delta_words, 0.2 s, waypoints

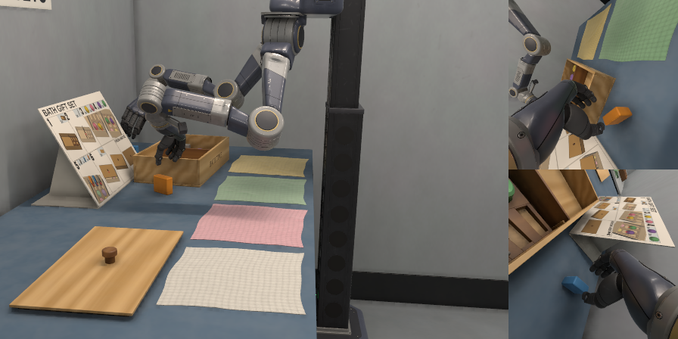R -426 375 1908, -36 93 5, -13 0 -99, 46, tips 15 17 125, 21 77 126, 4 77 125, -12 78 122, -28 80 109. L -248 371 1505, -32 92 23, -58 1 -82, 46, tips 15 -17 124, 21 -77 125, 4 -77 125, -12 -78 121, -27 -79 109. Base. Camera 475, 0 26 97, 100 -2 0

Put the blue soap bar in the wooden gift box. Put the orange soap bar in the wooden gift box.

R left 11 down 6 tipaway 0 close 1t500500500i500500500m500500500r500500500l500500500 L left 4 down 12 near 8 cw 2 tipleft 2 open 1t500500500i500500500m500500500r500500500l500500500
